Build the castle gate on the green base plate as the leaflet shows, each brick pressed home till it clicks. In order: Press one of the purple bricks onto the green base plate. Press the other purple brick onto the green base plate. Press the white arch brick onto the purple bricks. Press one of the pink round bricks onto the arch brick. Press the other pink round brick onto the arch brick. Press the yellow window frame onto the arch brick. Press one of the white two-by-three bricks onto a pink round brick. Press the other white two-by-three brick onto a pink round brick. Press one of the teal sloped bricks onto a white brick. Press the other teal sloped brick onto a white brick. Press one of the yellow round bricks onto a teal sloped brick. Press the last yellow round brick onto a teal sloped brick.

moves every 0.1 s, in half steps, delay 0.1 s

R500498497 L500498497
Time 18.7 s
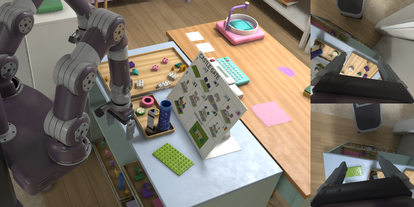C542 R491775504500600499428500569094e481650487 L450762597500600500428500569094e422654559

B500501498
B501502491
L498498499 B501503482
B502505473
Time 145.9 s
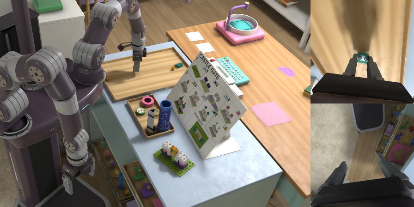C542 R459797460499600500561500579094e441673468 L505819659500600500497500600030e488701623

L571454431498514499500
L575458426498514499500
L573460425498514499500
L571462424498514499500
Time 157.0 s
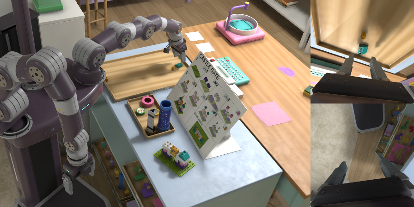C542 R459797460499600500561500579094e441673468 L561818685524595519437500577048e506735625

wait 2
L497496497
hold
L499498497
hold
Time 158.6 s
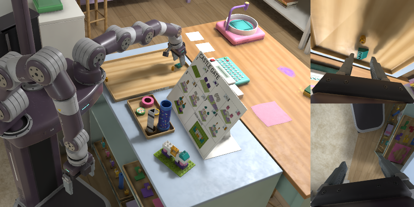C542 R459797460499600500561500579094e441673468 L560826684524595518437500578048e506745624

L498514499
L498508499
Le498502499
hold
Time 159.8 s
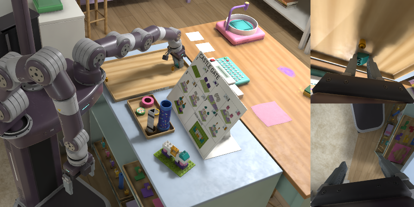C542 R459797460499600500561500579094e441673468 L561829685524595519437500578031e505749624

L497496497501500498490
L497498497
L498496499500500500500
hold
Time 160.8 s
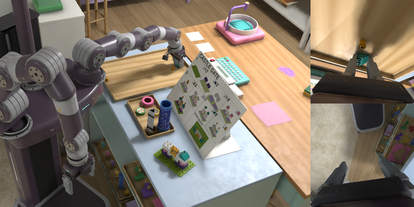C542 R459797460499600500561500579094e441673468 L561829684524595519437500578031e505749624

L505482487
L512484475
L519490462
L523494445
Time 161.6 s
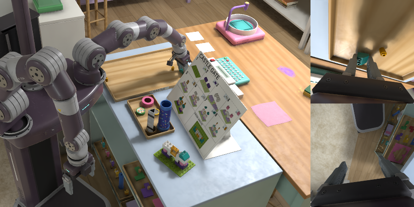C542 R459797460499600500561500579094e441673468 L564827667524595520437500578031e511725618

L438498449
L447500460
L460502470
L472506479
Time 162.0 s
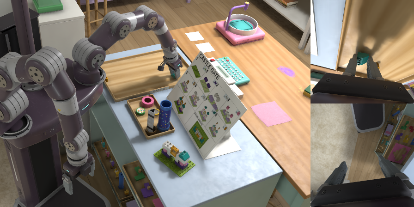C542 R459797460499600500561500579094e441673468 L552827657524595519437500578031e508716616

L480508486
L488508493
L494506498
hold
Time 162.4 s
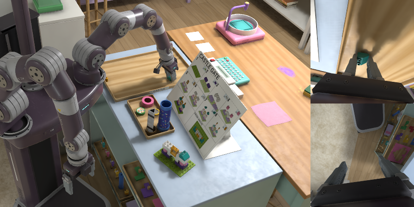C542 R459797460499600500561500579094e441673468 L549829655524595519437500578031e507716616

L498498499500500500531
hold
hold
hold
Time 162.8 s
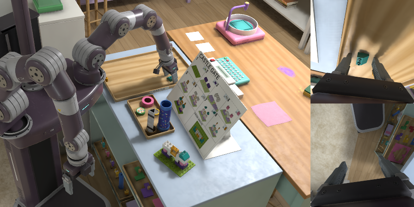C542 R459797460499600500561500579094e441673468 L549829655524595519437500578062e507716616

L498498499500502500500
L499496497499514502500
L499496497497528503500
L496494499495542507500
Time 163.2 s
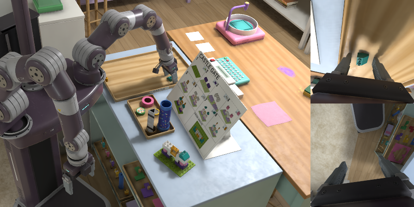C542 R459797460499600500561500579094e441673468 L549829655524596515446500584062e507717617

L494496498496552509500
L494496498496556509500
L496496499498554510500
L496496499498554512500
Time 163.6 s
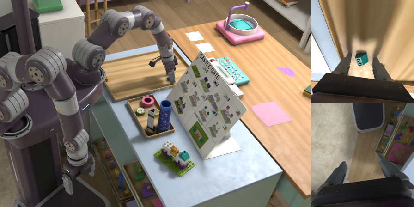C542 R459797460499600500561500579094e441673468 L548829654521598503484500599062e505719619

L498496499499554513500
L498498499502554511500
L498498499503554510500
L498498499503556510500
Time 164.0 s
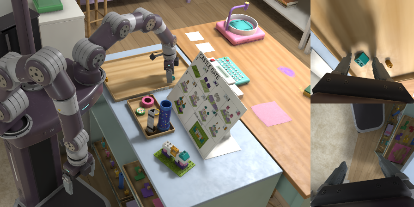C542 R459797460499600500561500579094e441673468 L548828654512599497526500597062e507723619

L499498497505554510500
L499498497505554510500
L500496500507552509488
L500498500506544507500
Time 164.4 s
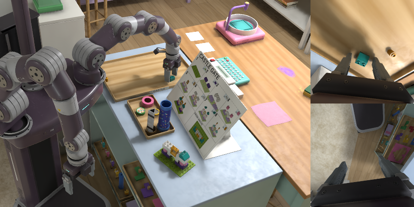C542 R459797460499600500561500579094e441673468 L548828654503600497564500577051e509725618

L498498499505534504500
L498498499505524504500
L498498499503514503500
L498498499502506501500
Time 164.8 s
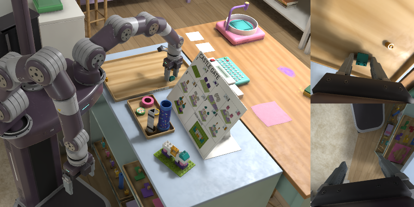C542 R459797460499600500561500579094e441673468 L548828654499600500578501563050e511726617

hold
hold
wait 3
L498498499500500500460
L498498499500500500460
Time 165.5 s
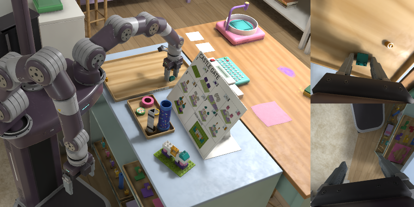C542 R459797460499600500561500579094e441673468 L548829654499600500578500563050e511725617

L498496499500500500461
hold
hold
hold
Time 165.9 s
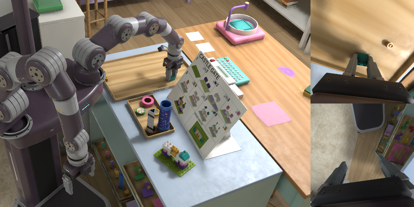C542 R459797460499600500561500579094e441673468 L548828654499600500578500563030e511725617

L498476499
L498450495
L495430479
L493422457
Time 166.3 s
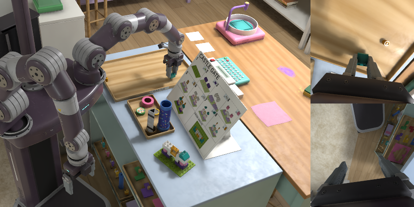C542 R459797460499600500561500579094e441673468 L548819653500600501578499563030e510716616

L487424433497498501500
L480432418
L475442409497498501500
L469448407497498501500
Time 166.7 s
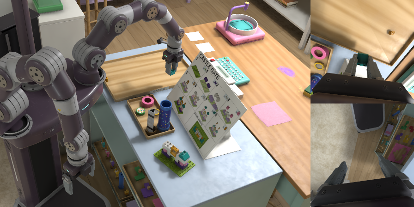C542 R459797460499600500561500579094e441673468 L545805636500600501577499564030e507696605

L463452407497498501500
L459454405497498501500
L454458406497498501500
L452462407497498501500
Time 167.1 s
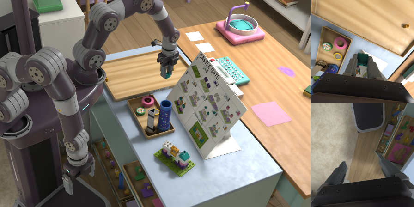C542 R459797460499600500561500579094e441673468 L536795616500600501576499565030e501682593

L450466406497498501500
L449468404497498501500
L449470404497498501500
L451472404497498501500
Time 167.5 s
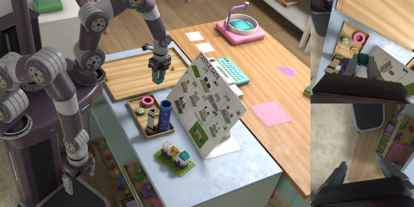C542 R459797460499600500561500579094e441673468 L526788596501600501575499566030e492671580

L452474401
L460478397497498501500
Re499500502 L472482393497496501500e482476452
L484486389e496480454
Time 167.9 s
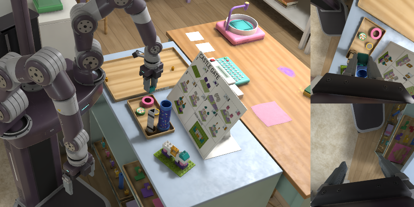C542 R459797460499600500561500579094e441673468 L518783574500600502573499568030e484665568

Re502498501 L503494392496498500500e509492454
L520500392496498500500
L535508396496498500500
L548514403496496500500
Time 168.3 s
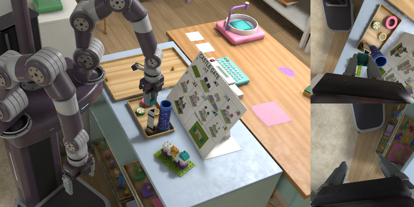C542 R459797460499600500561500579094e441673468 L521783551500600502573499569030e488665557

L557524411
L563536419
L560552431496498499500
L554564441
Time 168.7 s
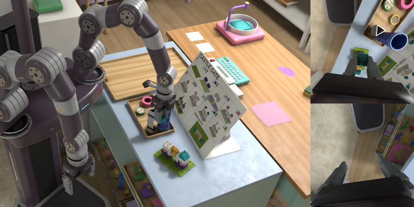C542 R459797460499600500561500579094e441673468 L535792534499600501571500570030e501675547

L539570459499498497500
L521570478
L508558490
L501542496
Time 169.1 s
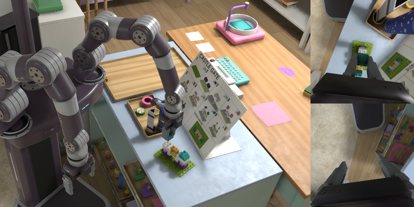C542 R459797460499600500561500579094e441673468 L540806528499600501571500571030e510687541

L498526499
L497514501
hold
L498500499
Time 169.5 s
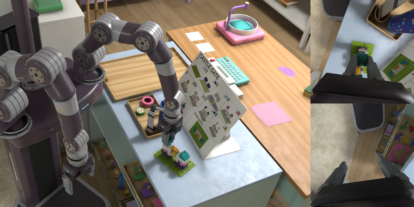C542 R459797460499600500561500579094e441673468 L540810528500600500571500571030e512690540

hold
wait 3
L499498502
L499498504
hold
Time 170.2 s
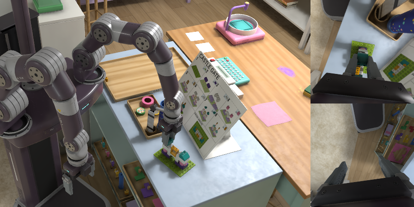C542 R459797460499600500561500579094e441673468 L540811528500600500571500571030e512690540

hold
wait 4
L498502499
L499506497
L499510497
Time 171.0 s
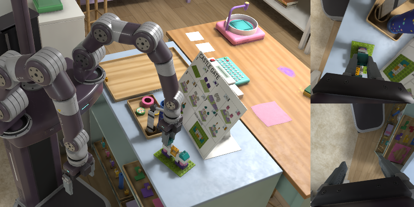C542 R459797460499600500561500579094e441673468 L540811528499600500570500571030e512691540

L498512499
L497512501
L497514501
L497516501
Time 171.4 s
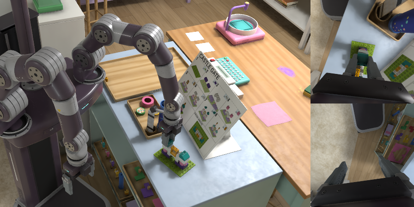C542 R459797460499600500561500579094e441673468 L540813528500600500570500571031e513692539

hold
hold
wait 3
L499498502
L497496501
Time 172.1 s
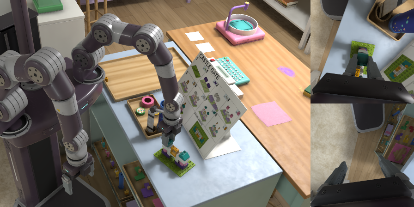C542 R459797460499600500561500579094e441673468 L540813528500600500570500571030e513692540

L497492501
L496488500
hold
L497494501
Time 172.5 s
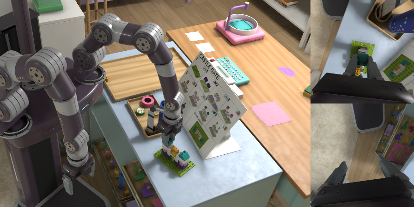C542 R459797460499600500561500579094e441673468 L540811528500600500571500571030e512691540

hold
hold
hold
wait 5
L498502499
